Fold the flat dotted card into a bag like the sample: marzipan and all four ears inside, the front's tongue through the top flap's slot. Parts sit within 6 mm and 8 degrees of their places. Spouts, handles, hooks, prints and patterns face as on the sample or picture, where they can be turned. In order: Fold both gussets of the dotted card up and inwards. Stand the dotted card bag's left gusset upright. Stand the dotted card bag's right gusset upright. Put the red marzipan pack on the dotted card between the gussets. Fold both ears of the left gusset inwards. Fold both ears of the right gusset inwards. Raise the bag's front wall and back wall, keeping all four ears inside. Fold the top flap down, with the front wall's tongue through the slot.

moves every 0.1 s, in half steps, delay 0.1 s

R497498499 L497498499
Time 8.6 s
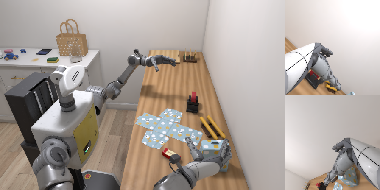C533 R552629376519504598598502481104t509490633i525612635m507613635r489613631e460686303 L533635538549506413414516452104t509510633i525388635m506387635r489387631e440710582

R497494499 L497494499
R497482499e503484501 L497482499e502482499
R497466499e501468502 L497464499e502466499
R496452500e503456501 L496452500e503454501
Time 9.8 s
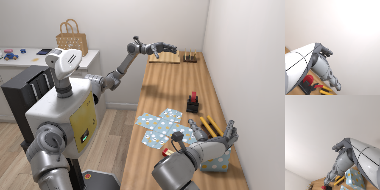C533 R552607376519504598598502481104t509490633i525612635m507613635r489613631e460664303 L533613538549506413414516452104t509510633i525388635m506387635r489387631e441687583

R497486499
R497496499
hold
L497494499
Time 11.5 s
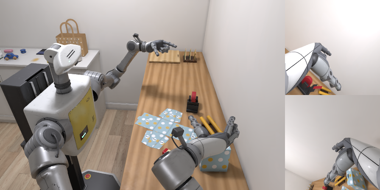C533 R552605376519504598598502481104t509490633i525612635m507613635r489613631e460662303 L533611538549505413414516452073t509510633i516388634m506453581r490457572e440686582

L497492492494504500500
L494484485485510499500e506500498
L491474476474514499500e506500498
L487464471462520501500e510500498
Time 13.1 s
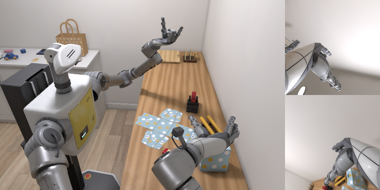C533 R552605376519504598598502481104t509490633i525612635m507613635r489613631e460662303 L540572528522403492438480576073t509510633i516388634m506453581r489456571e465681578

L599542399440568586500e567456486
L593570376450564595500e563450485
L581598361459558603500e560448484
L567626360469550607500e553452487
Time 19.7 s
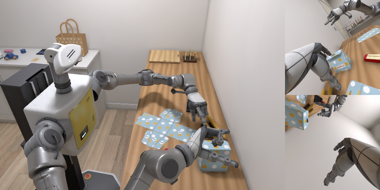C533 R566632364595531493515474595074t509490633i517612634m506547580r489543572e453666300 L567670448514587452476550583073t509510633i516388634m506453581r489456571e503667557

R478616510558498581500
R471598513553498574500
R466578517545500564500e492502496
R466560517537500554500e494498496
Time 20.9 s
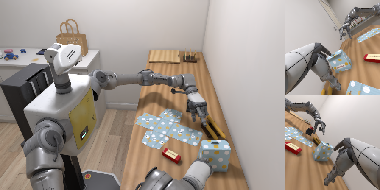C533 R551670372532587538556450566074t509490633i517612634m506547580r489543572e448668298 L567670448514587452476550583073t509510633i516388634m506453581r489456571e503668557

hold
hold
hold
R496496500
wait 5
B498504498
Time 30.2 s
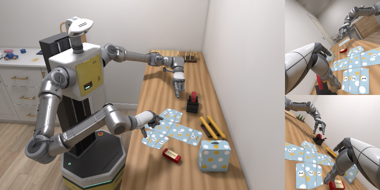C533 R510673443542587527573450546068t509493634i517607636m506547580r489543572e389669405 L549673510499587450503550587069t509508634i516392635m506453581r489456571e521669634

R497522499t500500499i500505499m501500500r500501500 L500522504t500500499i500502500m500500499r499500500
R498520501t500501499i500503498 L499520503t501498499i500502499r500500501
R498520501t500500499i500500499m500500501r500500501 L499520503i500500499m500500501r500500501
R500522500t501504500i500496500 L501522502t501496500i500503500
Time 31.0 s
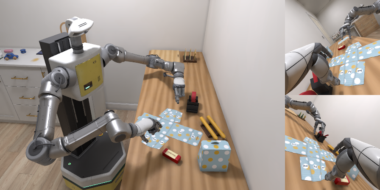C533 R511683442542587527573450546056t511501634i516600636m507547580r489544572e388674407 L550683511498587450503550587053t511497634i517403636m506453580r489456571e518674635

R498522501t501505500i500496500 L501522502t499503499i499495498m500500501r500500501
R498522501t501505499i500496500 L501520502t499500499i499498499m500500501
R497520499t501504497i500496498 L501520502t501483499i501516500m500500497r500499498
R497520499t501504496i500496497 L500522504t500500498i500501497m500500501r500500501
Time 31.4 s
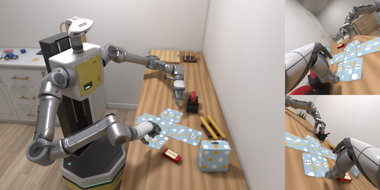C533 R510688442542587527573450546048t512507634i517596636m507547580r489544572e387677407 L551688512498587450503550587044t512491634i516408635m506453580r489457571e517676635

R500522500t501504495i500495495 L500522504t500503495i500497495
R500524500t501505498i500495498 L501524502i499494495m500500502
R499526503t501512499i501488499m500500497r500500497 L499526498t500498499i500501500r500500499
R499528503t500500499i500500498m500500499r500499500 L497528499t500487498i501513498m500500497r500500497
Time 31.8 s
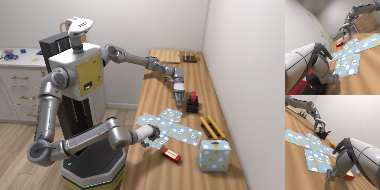C533 R511694441542587527573450546037t513515629i517588631m507547580r489544572e386680409 L551694512498587450503550587038t513487629i516412630m506453580r489457572e516680635

R499522503t500501499i500499499r500499500 L497522499t500499500i500501500m501500500r500500499
R499514503t500506499i500494499m500500498r500500498 L497512499t500495498i501504498m500500499r500500499
Rt499497500i499503499m500500501r500501500 L497504499t500491498i501508498m500500497r500500497
Rt499494500r500500501 Lt500489498i501511498
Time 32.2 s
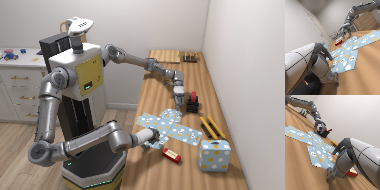C533 R511699442542587527573450546027t514521628i517581630m507547578r489543569e386682410 L551698512498587450503550587027t514480629i517419629m507453579r489456569e515681635

Rr500500502 Lt499509499i499490500m500500502r500500503
Rt499493500 Lt498514500
Rt499494500
Rt499494500 L498498501
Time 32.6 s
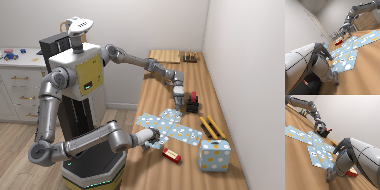C533 R511698442542587527573450546036t514516627i516588629m507547580r489543571e386682410 L551698512498587450503550587034t514484627i516413629m507453580r489457571e515681635

Rt499494501
Rt499494501 L498502501
Rt499493501 Lt499504500
L498502501t499505500
hold
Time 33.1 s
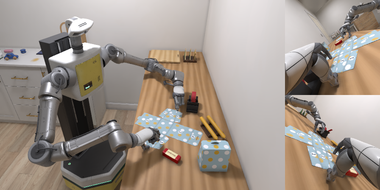C533 R511698442542587527573450546037t513515627i516588629m507547580r489544571e386682410 L551698512499587450503550587035t514484627i516412629m507453580r489456572e515681635

Rt499493501 Lt499506500
R501502502t498492501
R502502506 L495500498
R502502510 L493498492
R502502512t499493500 L492500490t499505500
R504504511 L492500490
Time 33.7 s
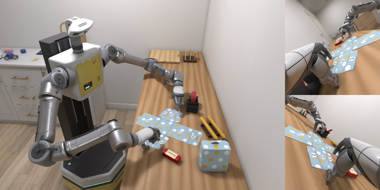C533 R511697443542587526573450546040t513512628i516588629m507547580r489544571e387682410 L550698511499587451503549587039t513487626i516412629m507453580r489456572e515681634

R503504509t499496500 L493502494
Rt499498500 L494502496
R500502506t500500501 L497498497
R500496504t500501500 L497492499
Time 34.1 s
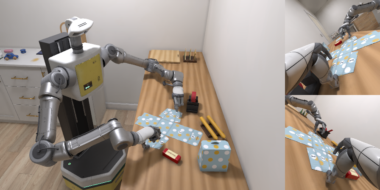C533 R512697444542587526573451547043t512509627i516588629m507547580r489544571e388682410 L549698509499587451503549587040t513489626i516412629m507453580r489456572e515682633

R500488504t500502500 L498484501t500502501
R499478503 L498474501t500499501
R500468504t500503500 L495466498t501497501
R501462508 L493462494
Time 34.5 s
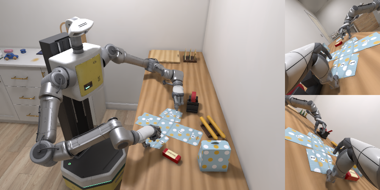C533 R512695445542587527574450546040t513511627i516588629m507547580r489544571e388681410 L549695509498587451503549587042t513490627i516412629m507453580r489456572e516681633

R504456511 L492456490t500498500
R507454514 L491454486t500499500
R510452520 L487452481
R512454526 L483454478
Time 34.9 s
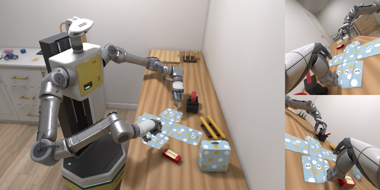C533 R514685447542587526573450546038t513513627i516588629m507547580r489544571e392677408 L548685506499587450503550587038t513487627i516412629m507453580r489456572e519676631

R515456529 L482456475
R515462529 L481462473
R512468527 L484468474
R511476524 L485476478
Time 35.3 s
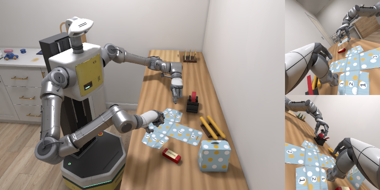C533 R517678452542587527573450546038t513513627i516588629m507547580r489544571e397675408 L545677501498587451503549587038t513487628i516412629m507453580r489456572e522674627

R506484517 L488484485
R503492509
R497500499 L499500503
R492506490 L504506511
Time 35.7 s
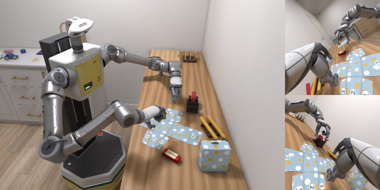C533 R519674456542587527573450546038t513513627i516588629m507547580r489544571e400674409 L543674498498587451503549587038t513487628i516412629m507453580r489456572e523673624

R485512482 L510512522
R482520475 L513520529
R480526469 L516526532
R480526469 L518526532
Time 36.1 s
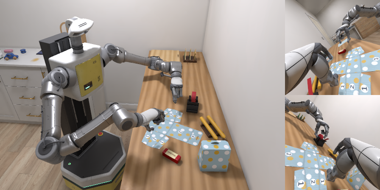C533 R516677452542587527573450546038t513513627i516588629m507547580r489544571e396675408 L545677502498587450503550587038t513487628i516412629m507453580r489456572e521674627

R481528471 L516528532
R483526472 L513526529
R485522476 L512522526
R486516480 L512516521
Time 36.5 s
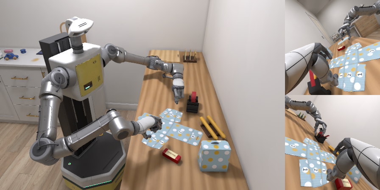C533 R512684445542587527573450546038t513513627i516588629m507547580r489544571e389676407 L549684509499587450503550587038t513487628i516412629m507453580r489456572e518675634

R491508488 L507508512500502500500
hold
hold
hold
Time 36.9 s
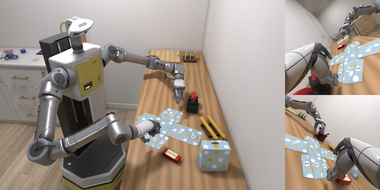C533 R511686442542587527573450546038t513513627i516588629m507547580r489544571e388676407 L551686511498587450503550587038t513487628i516412629m507453580r489456572e518676635

R498512501 L499512503
R497526499 L502526506
R497542499 L505542507
R498548501 L505548507
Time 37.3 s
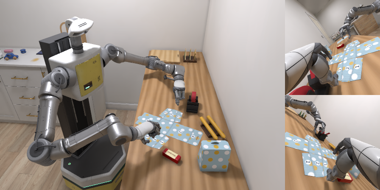C533 R511689442542587527573450546038t513513627i516589629m507547580r489544571e388678408 L551688512498587450503550587038t513487628i516412629m507453580r489456572e517677635

R499540503 L501540504
R500524504 L497524499
R499514503 L496514500
R499508503 L497508499
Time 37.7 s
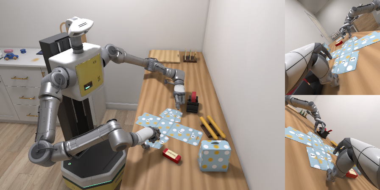C533 R511697442542587527573450546038t513513627i516589629m507547580r489544571e387682410 L552697512498587450503550587038t513487628i516412629m507453580r489456572e515681635

R499504503
hold
Rt500499501
Lt500501501
hold
R502502506t499498501 L496500495
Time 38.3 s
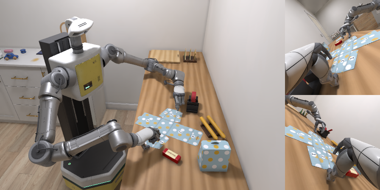C533 R511698442542587526573450546037t513515627i516589629m507547580r489544571e387682410 L551698512498587450503550587037t513486628i516412629m507453580r489456572e515681635

R504502511 L493500492
R507502512t499497501 L492500490
R504502511 L492500490
R503502508 Lt500502500
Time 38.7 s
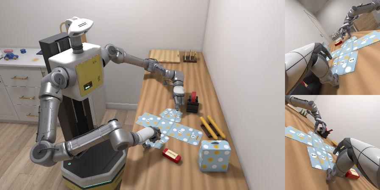C533 R512698444542587526574450546038t513514628i516589629m507547580r489544571e388682410 L550698510498587450503550587038t513487628i516412629m507453580r489456572e515682633

R500502506t499497501 L496500495
R500500506 L497498497
R500496506 L496494500
R500488504t500499500 L496486500t500498500
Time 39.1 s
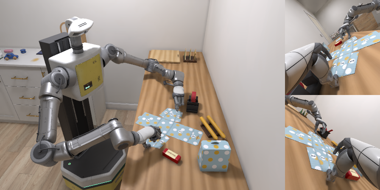C533 R513697445542587526573451547040t513512628i516589629m507547580r489544571e388682410 L550697510498587451504549587040t513489628i516412629m507453580r489456572e515682633

R500478504 L497476499
R500466506t500502499 L497468497t501497500
R503462508 L493462494
R504456511t500504499 L490458489t501497500
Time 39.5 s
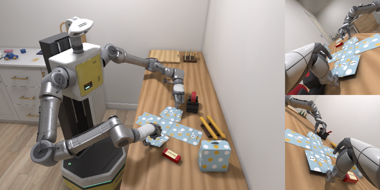C533 R513692445542587526573450546042t512510628i516589629m507547580r489544571e389681410 L550692509498587451503549587040t513489628i516412629m507453580r489456572e516680633

R506454517t501504499 L488454485
R511452524t501505499 L485452478t501496499
R515454529t501505499 L481454473t501495499
R517458534 L480458469
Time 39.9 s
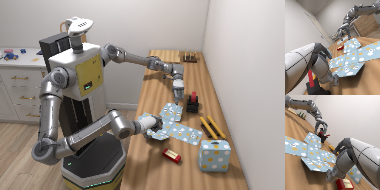C533 R515681449542587526574451547039t513513628i516589629m507547580r489544571e394676408 L547681505498587451504549587038t513487628i516412629m507453580r489456572e520675630

R519464534 L482466468
R514466527t500499500 L482468475t500501500
R511474524 L484474480t500502500
R506484517 L488484485
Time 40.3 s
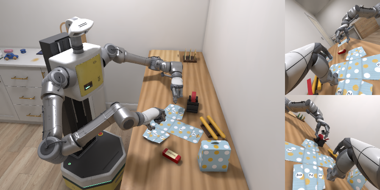C533 R518676455542587527574450546037t513514627i516589629m507547580r489544571e399675409 L544676500498587451503549587037t513485627i516412629m507453580r489456572e522674625

R502492510 L493492492t500501500
R496500500 L499500503
R492506490 L505506513
R487512481 L510512522
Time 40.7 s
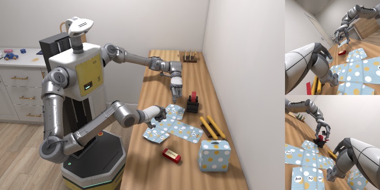C533 R519675455542587527573450546038t513514627i516589629m507547580r489544571e400675409 L544675499498587450503550587038t513486627i516412629m507453580r489456572e523674625

R482518475 L515518529
R480524469 L516524532
R480528469 L516528532
R481528471 L516528530
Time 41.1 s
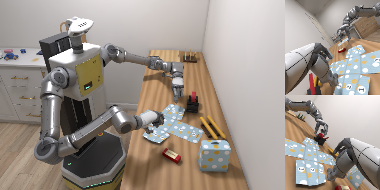C533 R515679450542587527573450546038t513514627i516589629m507547580r489544571e395675408 L547679505498587450503550587038t513486627i516412629m507453580r489456572e521674629

R481526473 L515526529
R485522476 L514522527
R486516480 L510516522
R491508488 L504508511
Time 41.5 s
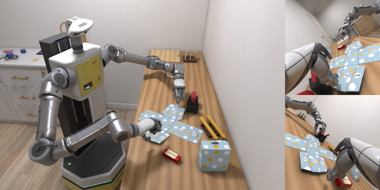C533 R512685444542586527573450546038t513514627i516589629m507547580r489544571e390677408 L551685511498587450503550587038t513486627i516412629m507453580r489456572e518676634

hold
L498498501
hold
R499500503500502500500 L499498503
R498506507 L502504506
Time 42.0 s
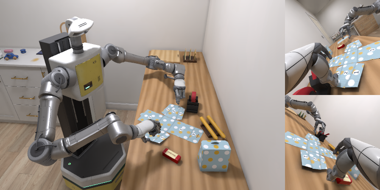C533 R512686443542587526574450546038t513514627i516589629m507547580r489544571e388677408 L551686512498587450503550587038t513486627i516412629m507453580r489456572e518676635

R499514513500502500500 L506512511500502500500
R499526522500504500500 L514520520500506500500
R500536528500506500500 L521528527500508500500
R498532524500506500500 L517524523
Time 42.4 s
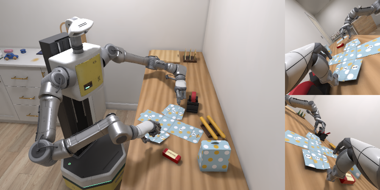C533 R512690446543587526575450544038t513514627i516589629m507547580r489544571e388679409 L554689515497587450506550586038t513486627i516412629m507453580r489456572e517677635

R498520518499504498500 L509516514500504500500e500500500
R497508510 L505506507
hold
L498498501
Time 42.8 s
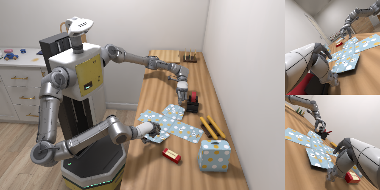C533 R512694449544586524575450542038t513514627i516589629m507547580r489544571e387684411 L556693517495587450508550586038t513486627i516412629m507453580r489456572e516677636

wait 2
R503500508 L493500494
R507502514 L489502487
R507502514 L489502487
R503500509 L492502490
